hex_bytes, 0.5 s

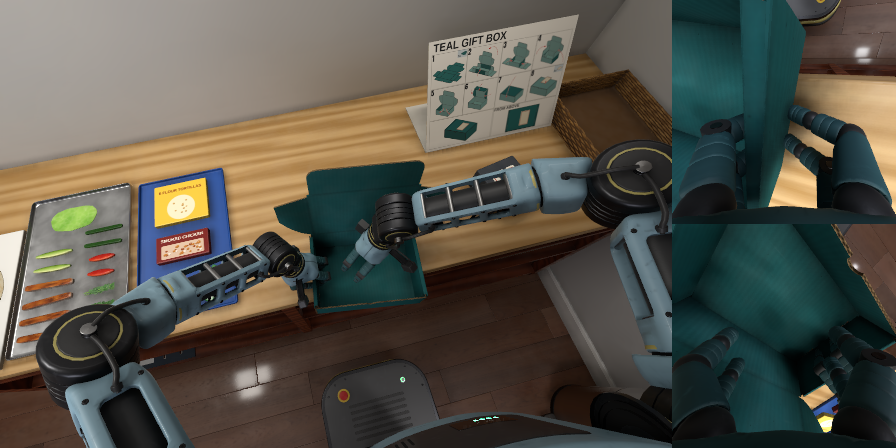R 55 707 245, -16 99 4, -65 -8 -76, 89, tips 18 -53 131, 19 52 131, -19 53 131, -19 -52 131. L -71 792 220, 26 96 6, -94 27 -21, 5, tips 19 10 125, 19 -11 127, -19 -15 128, -19 5 129. Base. Camera 1681, -2 91 42, 100 2 0

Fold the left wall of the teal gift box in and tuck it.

6F691D8037277203A0325800800800800800800800800800800800800800800800800800800FFF800800800800800800800800800800800800800800800
